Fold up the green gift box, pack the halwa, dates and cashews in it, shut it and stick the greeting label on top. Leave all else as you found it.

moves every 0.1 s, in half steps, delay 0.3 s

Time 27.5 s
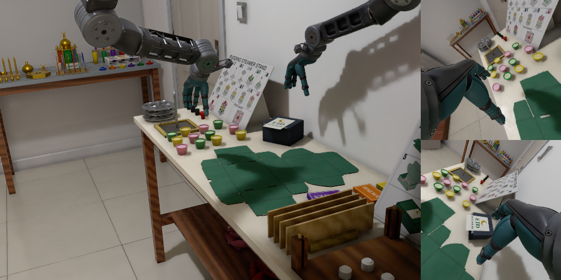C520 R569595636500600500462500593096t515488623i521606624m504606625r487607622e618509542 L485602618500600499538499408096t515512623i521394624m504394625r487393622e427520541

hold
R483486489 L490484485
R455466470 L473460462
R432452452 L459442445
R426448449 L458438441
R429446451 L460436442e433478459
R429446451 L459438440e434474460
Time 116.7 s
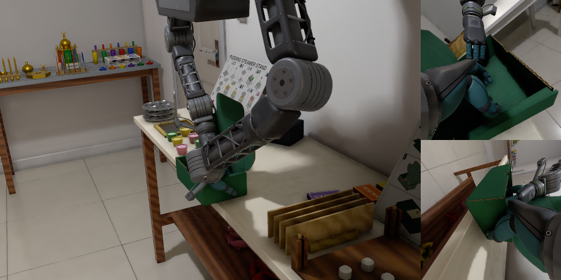C520 R506645548563573525466497594011t516542624i521569625m504567624r487567621e537549470 L489647580499600500465500594059t515491625i521416625m504416625r487415622e467551679

hold
hold
hold
R498500501500500500500t501509497 L498500501500500500500
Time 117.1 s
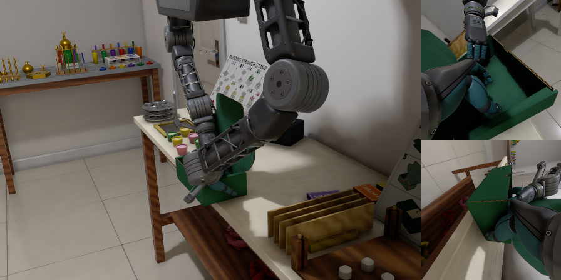C520 R505645548565571527465497594013t515539625i521568625m504566625r487567621e536550471 L489647580499600500465500594060t515491624i521417625m504416625r487415622e466551678

hold
Rt502510497i500498500m500498500
Rt501507498
Ri500499500
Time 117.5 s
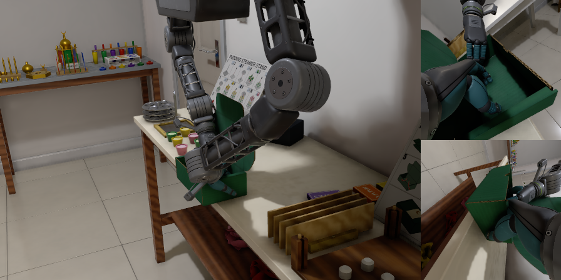C520 R505645548562574525466497594011t515541624i521568625m504566625r487567621e537550470 L489647580499600500465499594060t515491625i521416625m504416625r487415622e466551679

L499502503
Rt501508497 L500510504
L500518509
L499520512
hold
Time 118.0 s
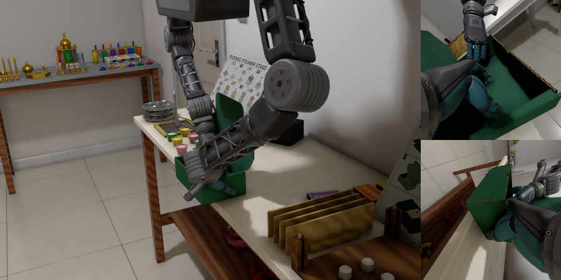C520 R505645548564572526466497594009t515542624i521566625m504566625r487567621e536550470 L489647580499600500465500594059t515491625i521416625m504416625r487415622e466551679

hold
Rt500507498
Rt500506498m500499499
R501500502492502506500t500502499m500499500
R505496504483508516500t500499500i500501500m500501500r500501500
R506492506477510521500t501497500i500503500m500503500r500503500
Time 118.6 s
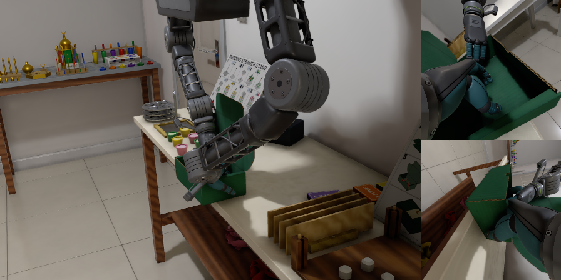C520 R505645548564572526466497594009t515542624i521567625m504566625r487567621e536550470 L489647580499600500465500594060t515491624i521416625m504416625r487415622e467551679

R506490506478510523500t500495500i500505500m500505500r500505500
R503492505486508516500t500484500i500507500m500508500r500507500
Ri500503500m500504500r500502500
Ri500498500m500498500r500498501
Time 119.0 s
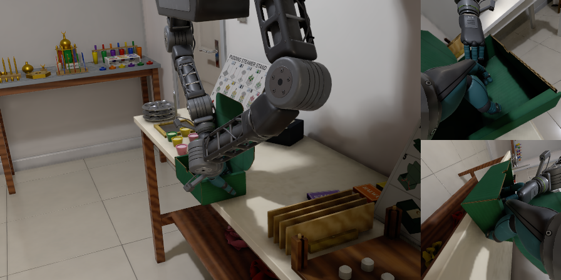C520 R505645548559579517469502595011t515541624i521567625m504567625r487567621e537548468 L489647580499600500465500594060t515490624i521416625m504416625r487415622e467551679

hold
Rt500505500m500496500r500497500
R504508498498500496500t500504500i500497500m500495500r500495500
R504518495497498495500t500504500m500495500r500495500
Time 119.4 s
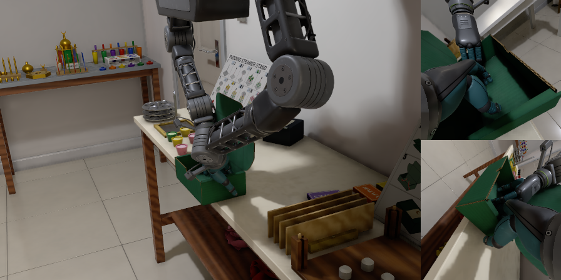C520 R505644549552585508473508596031t515526624i521572625m504573625r487572621e537547467 L489647580499600500465500594060t515490624i521416625m504415625r487415622e467551679

R504516495t500503500i500497500m500495500r500495500
Ri500497501m500501500r500501500
R504502495502500499500t500503500r500501500
Rt499503500i500502500
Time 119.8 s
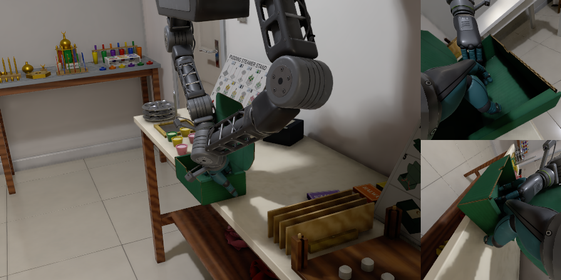C520 R505645548554584507473509596024t515529624i521569625m504568625r487568622e537548468 L489647580499600500465500594060t515490624i521416625m504415625r487415622e467551679

R504502495502498499500t499503500
Rt500503500
R504502498501498502500t500503500
Rt500503500
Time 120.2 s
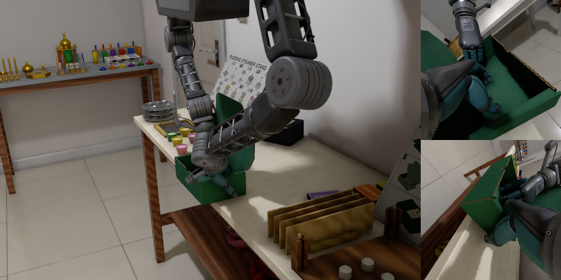C520 R505646548554583509472508596021t515532624i521567626m504569626r487568622e537548468 L489647580499600500465500594060t515490624i521415625m504415625r487415622e467551679

R503502496503498501500t500503500i500501500
Rt500503500
Rt500503500
R502500499t500503500
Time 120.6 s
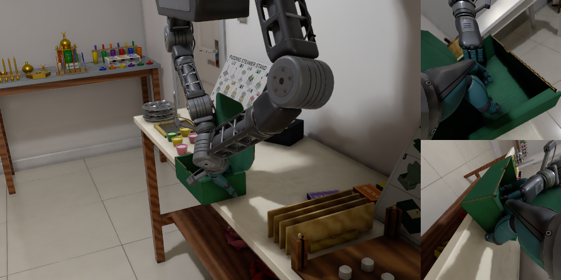C520 R506646548554584510471507595018t515536624i521569625m504569626r487569622e538548468 L489647580499600500465500594060t515490624i521415625m504415625r487415622e467551679

Rt500503500
Rt500503500
Rt500503500
Rt500501499i500499500m500498499r500498499
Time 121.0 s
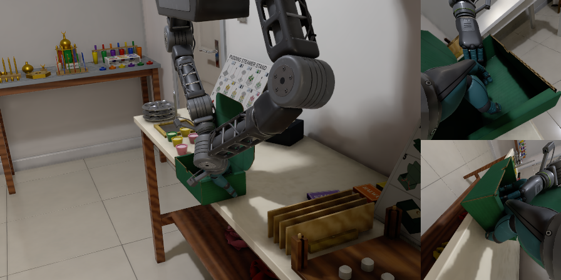C520 R506646548554584511470506595016t515539624i520570625m504570626r487569622e538547468 L489647580499600500465500594060t515490624i521415625m504415625r487415622e467551679

R502500499503500501500t501510496i500493499m500495499r500497499
R502500499505498502500t502519490i500487497m500492497r501495499
R503500496505496502500t503525487i500484496m500490497r501495499
R501500497505496502500t503523488r501494498
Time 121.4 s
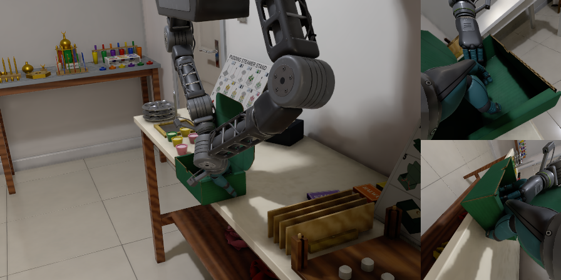C520 R506646548554584511470506595012t515542624i521570625m504570626r487569622e538547468 L489647580499600500465500594060t515490624i521415625m504415625r487415622e467551679

Rt503521489m501491497
R500498500503500501500i499487496
hold
Rt503522489
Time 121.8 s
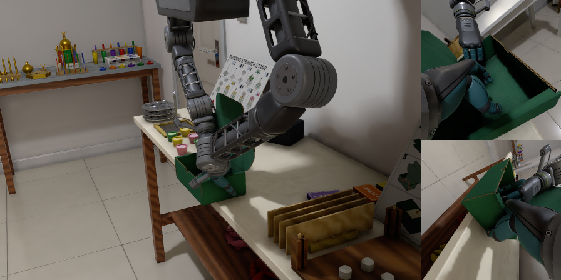C520 R506646548553584515468503595005t516547622i521566625m504567625r488568622e539547467 L489647580499600500465500594060t515490624i521415625m504415625r487415622e467551679

R499498498502500499500
R497500499506498490500
R496502497511498478500
R494504497516498471500
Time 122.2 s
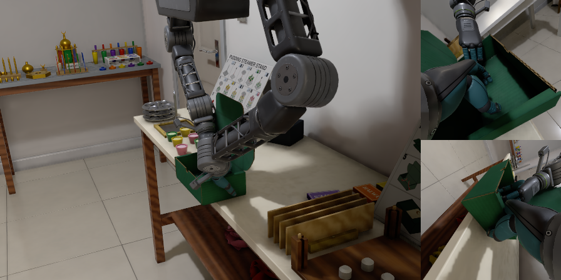C520 R506646548552584516467502594004t516547622i521565625m504567625r488568621e540547467 L489647580499600500465500594060t515490624i521415625m504415625r487415622e467551679

R494506497517496473500
R495506496510496481500
Rt502525487r500497500
R499510494t502525486i500489496
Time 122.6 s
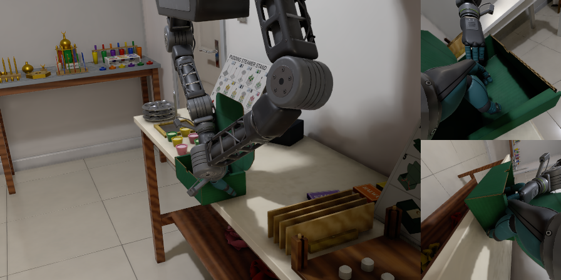C520 R506646548561576522466499594004t517546623i521565625m505566625r488567621e537548469 L489647580499600500465500594060t515490624i521415625m504415625r487415622e467551679

hold
Rr500496499
R500508496495502498500 L498514510i500499500m500499501r500499500
R501506497487506505500 L498504510t500502500i500498500m500498501r500498500
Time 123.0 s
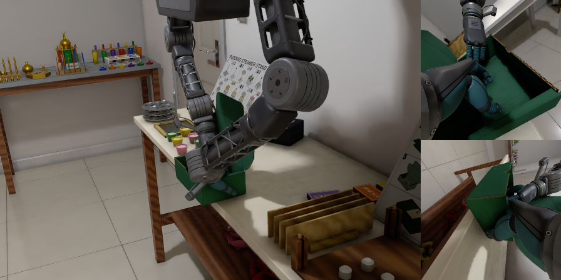C520 R506646548564573524466498594004t517545623i521563624m505565625r488566622e536549469 L489647580499600500465500594060t515490624i521416625m504415624r487415622e467551679

R504504500490506503500 L497468508501496497500t500504500i500498501m500498501r500497500
R509502504 L494428506499494498500
R519502510 L488402504498490501500i500499500
R531504520 L492406515500488500500
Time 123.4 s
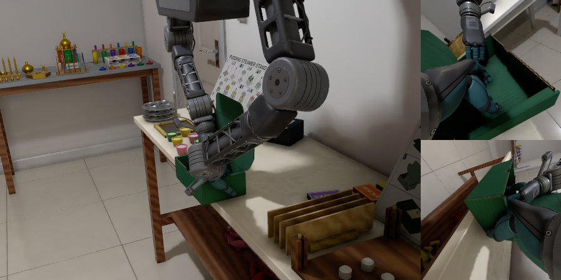C520 R506646548561577518469503595004t517545623i521564624m505565624r488566621e535549468 L489646581499600500465499594062t515491625i521415625m504413625r487414622e466551679

R543504529 L512424536
R551502536e524504515 L533444557
R560502541e526504516 L546460575
R557502540e524506515 L538468581
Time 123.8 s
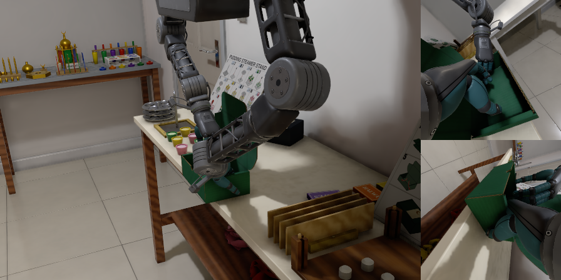C520 R510646550562577517469503595004t517545623i521564624m505565624r488565621e536549469 L487628583500600500458500591065t515493625i521413625m504413626r487412622e459544685

R540502529 L519474587
R529502521500502500500 L504480584
R518502513 L499490555
L500498521
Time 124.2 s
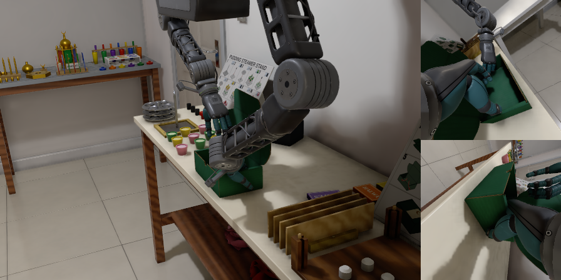C520 R519646557562577517470503595004t517545623i521564624m505565624r488565621e541549471 L495620596500600500458500591065t515493625i521413625m504413626r487412622e461532696

hold
hold
L500500500
hold
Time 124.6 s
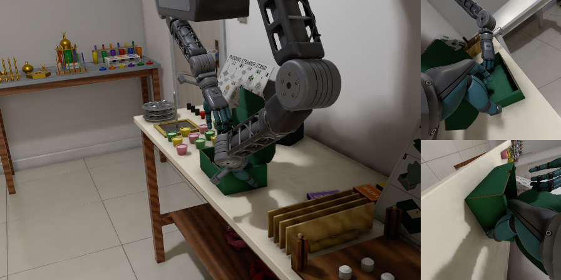C520 R523646560562577516470504595004t517546623i521564624m505565624r488565621e542550472 L495617608500600500458500591065t515493625i521413625m504413626r487412622e459522703

R500502500t501512495i500493498m500497499r500498500
R497502504t500499500i500499500m500499500r500499500
R497502506t500498500i500502500m500502500r500502500
R495502507500498500500t500497500i500505500m500505500r500505500
R493500508t499483500i500512500m500510500r500510500
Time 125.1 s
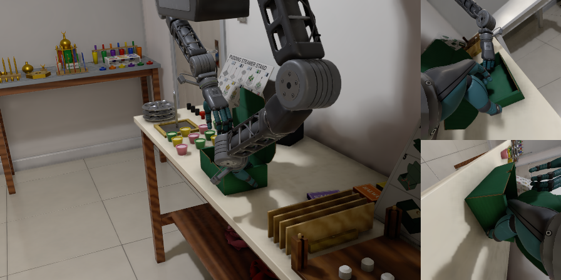C520 R523646560562577516470504595004t517545623i521564624m505565624r488565621e542550472 L495617608500600500458500591065t515493625i521413625m504413626r487412622e459522703

R493500508t499468501i500524501m500520501r500522500
R491490505499498507500t499459500i500525501m500525501r500522501 L493502508503502496500
R490474498496496518500t499472500m500518500r500515500 L480504522506504494500
R489458492495496530500t499487500i500505500m500508500r500508500 L467504536510504493500
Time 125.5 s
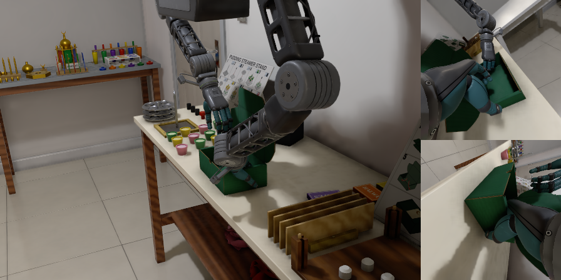C520 R522646562562577517470504595016t517539623i521569624m504570624r488570621e542550472 L495617608500600500458500591065t515493625i521413625m504413626r487412622e459522703

R486446487494496535500 L463504542512506489500
R486440487491498539500 L462506543514506488500
R485438490488500538500 L462506543514506488500
R486446491487500536500e548466488 L462506543512506489500
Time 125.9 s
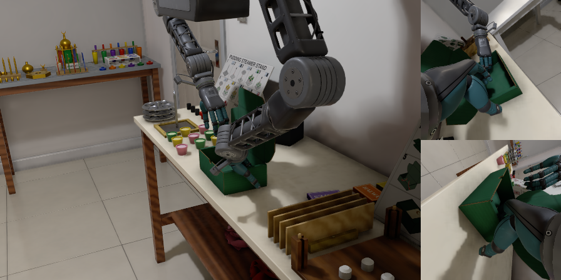C520 R520642561552584516467502595077t515501624i521593625m504593625r488591622e545547469 L492618612503600504460498591065t515493625i521413625m504413626r487412622e456519703

R486456491489502535500e547470495 L463504542512506489500
R493470490493510529500e525478491 L474504532509504491500
R495484491497524515500e489490483 L486502516
R494494489499536507500e465498480
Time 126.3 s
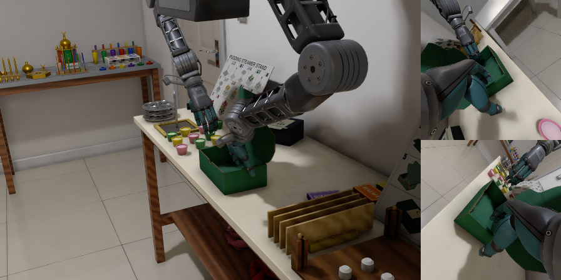C520 R516630559528595510466500594076t515501625i521592626m504592625r488593622e553539464 L484619621512598513463492593065t515493625i521413625m504413626r487412622e449512704

R497496490502540504500e458500481
R501498488502540504500e461500482
R501498486501538502500e465498485
R501498484501538502500e468498487
